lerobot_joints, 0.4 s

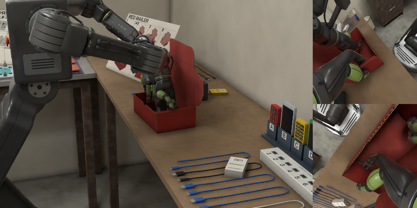R joints 68 -11 -96 54 61 -102 -25, 440 -12 849, 6 -91 -42, -3 42 -91, 56, tips 15 5 124, 23 77 125, 6 75 124, -10 42 57, -21 41 52. L joints 83 53 -114 97 -60 39 114, 422 187 844, -1 1 -100, -4 100 1, 3, tips 15 -37 123, 22 -56 123, 5 -55 121, -10 -43 56, -22 -42 51. Torso joints 457. Base. Camera -50 -1480 1471, 27 90 -35, 96 -29 -1
{"right_j1.pos": 68.3, "right_j2.pos": -11.4, "right_j3.pos": -95.9, "right_j4.pos": 54.1, "right_j5.pos": 61.4, "right_j6.pos": -102.2, "right_j7.pos": -25.0, "right_grip.pos": 58, "right_thumb_x.pos": 14.9, "right_thumb_y.pos": 4.6, "right_thumb_z.pos": 124.4, "right_index_x.pos": 23.5, "right_index_y.pos": 76.7, "right_index_z.pos": 125.4, "right_middle_x.pos": 5.9, "right_middle_y.pos": 74.5, "right_middle_z.pos": 124.4, "right_ring_x.pos": -10.4, "right_ring_y.pos": 42.4, "right_ring_z.pos": 57.3, "right_little_x.pos": -21.5, "right_little_y.pos": 41.0, "right_little_z.pos": 52.0, "left_j1.pos": 83.2, "left_j2.pos": 53.1, "left_j3.pos": -113.9, "left_j4.pos": 96.8, "left_j5.pos": -60.1, "left_j6.pos": 39.0, "left_j7.pos": 113.8, "left_grip.pos": 3, "left_thumb_x.pos": 14.7, "left_thumb_y.pos": -37.1, "left_thumb_z.pos": 123.0, "left_index_x.pos": 21.7, "left_index_y.pos": -55.7, "left_index_z.pos": 123.1, "left_middle_x.pos": 4.6, "left_middle_y.pos": -54.7, "left_middle_z.pos": 121.2, "left_ring_x.pos": -9.9, "left_ring_y.pos": -43.1, "left_ring_z.pos": 55.9, "left_little_x.pos": -22.0, "left_little_y.pos": -41.7, "left_little_z.pos": 50.8, "t1.pos": 457.0, "forward.pos": 0.0, "left.pos": 0.0, "turn_left.pos": 0.0}

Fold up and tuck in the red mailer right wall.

{"right_j1.pos": 68.1, "right_j2.pos": -11.7, "right_j3.pos": -95.9, "right_j4.pos": 53.6, "right_j5.pos": 61.4, "right_j6.pos": -102.0, "right_j7.pos": -25.2, "right_grip.pos": 16, "right_thumb_x.pos": 16.8, "right_thumb_y.pos": 37.1, "right_thumb_z.pos": 120.4, "right_index_x.pos": 22.5, "right_index_y.pos": 67.4, "right_index_z.pos": 124.3, "right_middle_x.pos": 6.0, "right_middle_y.pos": 66.6, "right_middle_z.pos": 122.6, "right_ring_x.pos": -10.5, "right_ring_y.pos": 41.8, "right_ring_z.pos": 58.2, "right_little_x.pos": -20.9, "right_little_y.pos": 40.9, "right_little_z.pos": 53.0, "left_j1.pos": 82.5, "left_j2.pos": 52.8, "left_j3.pos": -113.8, "left_j4.pos": 96.2, "left_j5.pos": -59.7, "left_j6.pos": 38.8, "left_j7.pos": 113.2, "left_grip.pos": 0, "left_thumb_x.pos": 16.0, "left_thumb_y.pos": -71.1, "left_thumb_z.pos": 105.0, "left_index_x.pos": 20.4, "left_index_y.pos": -42.7, "left_index_z.pos": 117.1, "left_middle_x.pos": 5.1, "left_middle_y.pos": -38.7, "left_middle_z.pos": 111.8, "left_ring_x.pos": -10.0, "left_ring_y.pos": -43.0, "left_ring_z.pos": 56.0, "left_little_x.pos": -21.5, "left_little_y.pos": -41.3, "left_little_z.pos": 51.5, "t1.pos": 456.7, "forward.pos": 0.0, "left.pos": -0.1, "turn_left.pos": 0.0}
